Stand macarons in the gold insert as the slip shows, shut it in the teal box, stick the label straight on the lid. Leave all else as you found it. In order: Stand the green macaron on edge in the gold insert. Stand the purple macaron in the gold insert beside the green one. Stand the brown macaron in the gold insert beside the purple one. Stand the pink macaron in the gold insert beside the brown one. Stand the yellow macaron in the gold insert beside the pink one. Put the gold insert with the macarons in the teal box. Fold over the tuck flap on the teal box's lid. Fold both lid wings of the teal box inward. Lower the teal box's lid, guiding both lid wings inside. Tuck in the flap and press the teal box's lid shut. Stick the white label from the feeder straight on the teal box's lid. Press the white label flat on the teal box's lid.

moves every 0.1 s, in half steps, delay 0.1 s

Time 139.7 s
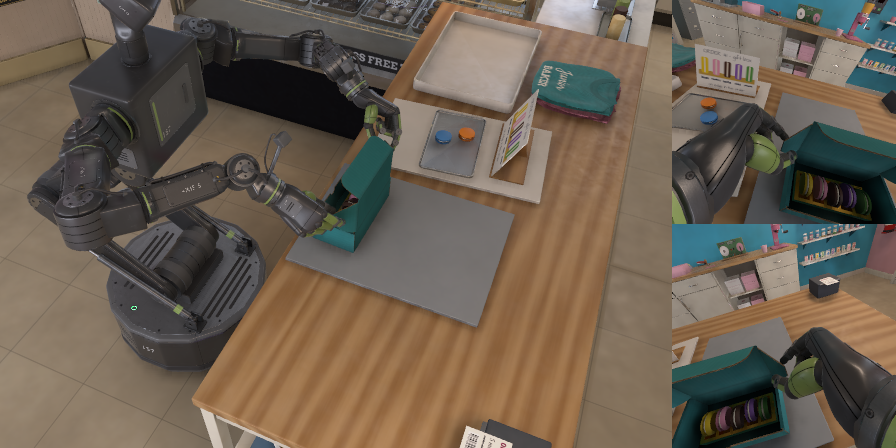C548 R502745472559568543559500419014t516527624i515568626m506544566r490542559l478541553e390711437 L530746528501568427400499498013t516472624i515433625m507456566r490458559l478459553e489747630

R476500478506466494500i500499500m500501504r500500503l501498503 L504500534490534501500t499501500m500499504r500500503l501502504
R484498477505466492500t499495500i500504500m500500502r500500502l500499503e465512492 L510498527490534499500t499505500i500497500m500500502r500500502l501501504
R494496478501468488500m500500502r500500502e480510495 L515496517491532493500i500496500m500500502r500500502l501501503
R505494482495470484500m500500502r500500502 L519496509491528487500t500504500m500500502r500500502l500500502
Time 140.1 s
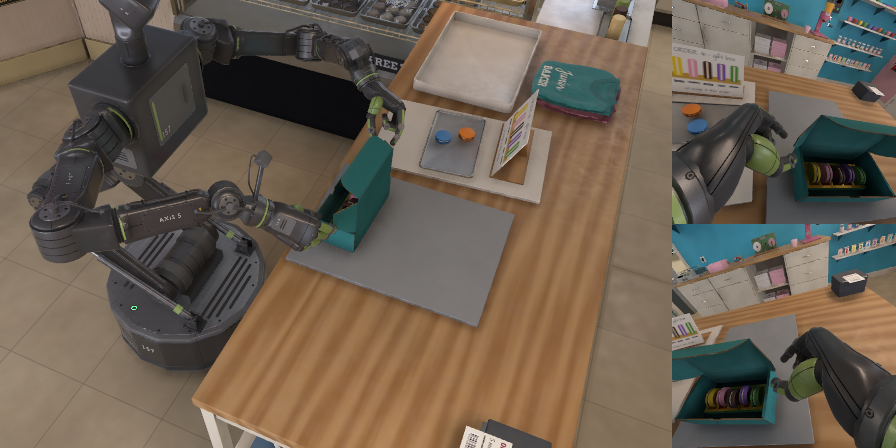C548 R497745468550563560576501436018t515524624i515570625m507544571r490541563l479539557e380715435 L531745535482563424403500523018t515475624i515430626m507456571r490459563l479461558e485749639

R517492483491472481500m500500502 L524494498489526483500m500500502r500500502l500500501
R527490484488474479500r500499501l501500501 L527492488488526479500r500501501
R533490486486474477500m500500501r500499501 L531492482490526477500
R535490487486474477500m500500501 L533490480490526477500
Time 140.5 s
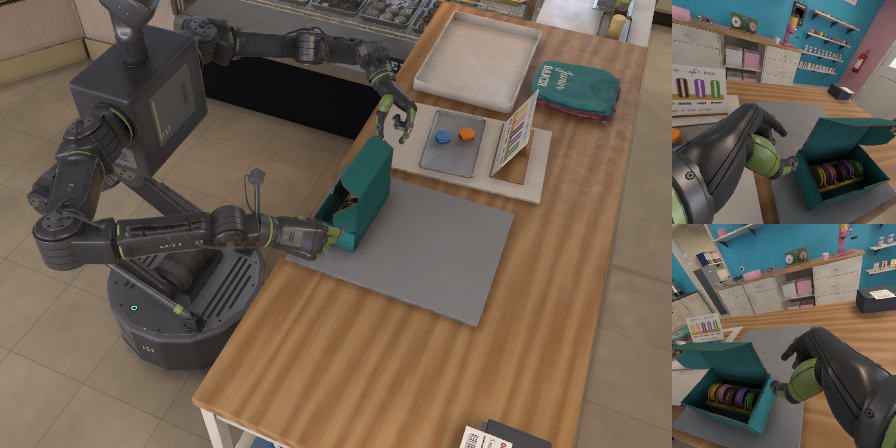C548 R500744464545560566587486453023t515521624i515573625m507544573r490541565l479539559e381720434 L536744535474560424410514542023t515479624i515427626m507456574r490459566l479461560e485752637

R535490487486474477500 L533490480490524477500
R533490488488476479500 L533490482488524477500
R525492490491482483500 L525492486491520483500
R518494495493488486500 L513494489495512488500
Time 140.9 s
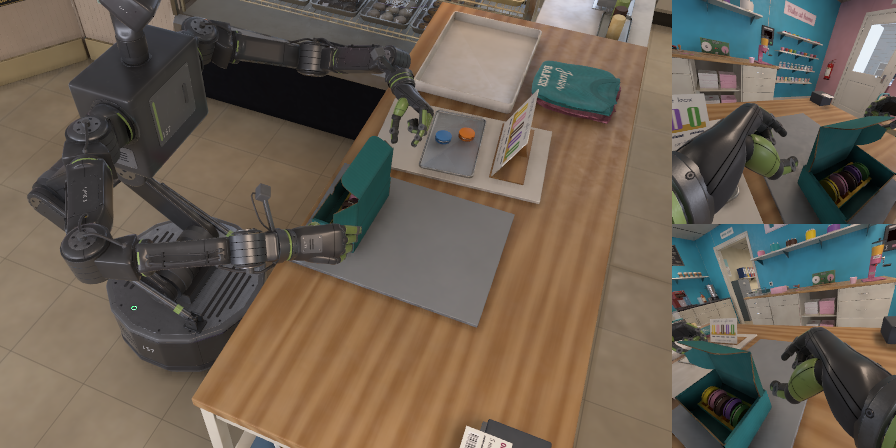C548 R508742461542559569591469472023t515521624i515573625m507544574r490540566l479539560e390731435 L544742530470558425423532555023t515479624i515427626m507456574r490460566l479461560e488753626

R508494499495492492500 L506494496497506492500
R502496502 L502496500
L500498502500500498500
hold
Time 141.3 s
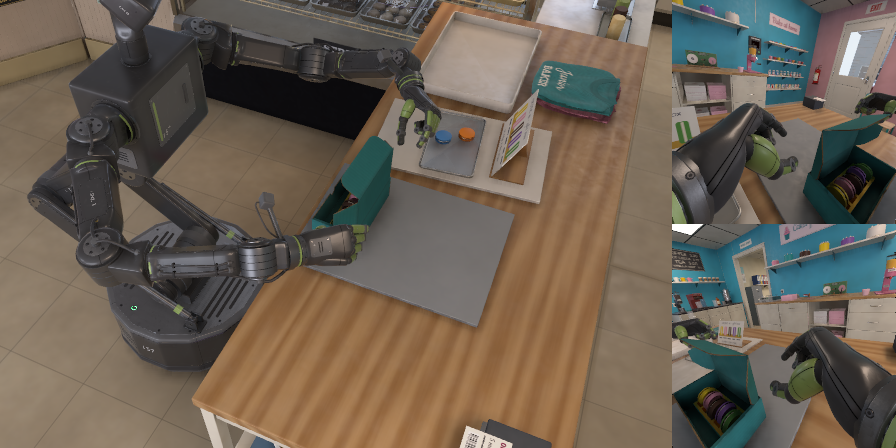C548 R511741460541558570590462479023t515521624i515573625m507544574r490540566l479539560e395734436 L546742528468558425429538559023t515479624i515427626m507456574r490460566l479461560e489752621

hold
R499494518495494490500 L487496491495506492500
R500492534493488480500 L475492480489512483500
R497490542490486477500 L462490477486514479500
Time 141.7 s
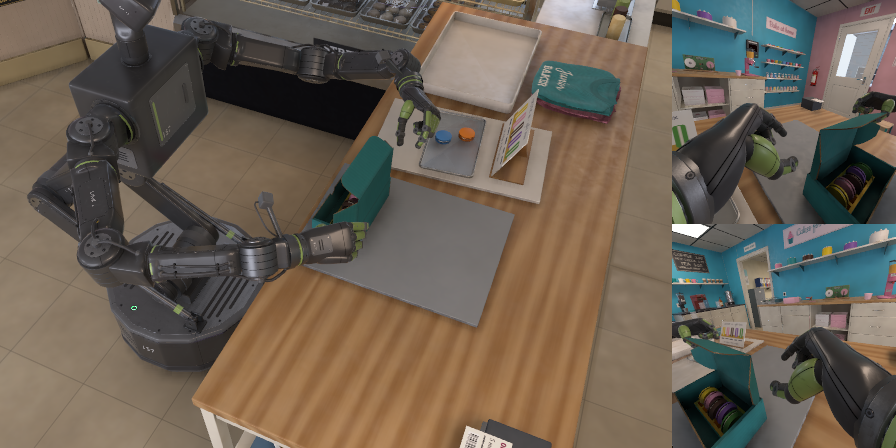C548 R511741461541558570589460481023t515521624i515573625m507544574r490540566l479539560e395735437 L545742528469558425431540560023t515479624i515427626m507456574r490460566l479461560e489753620

R491490545490486477500 L456488479486514479500
R489488549490486479500 L457486481488514479500e494518494
R493488549491488481500 L458488477489514481500e495514490
R501488548493490482500 L462488473489512485500
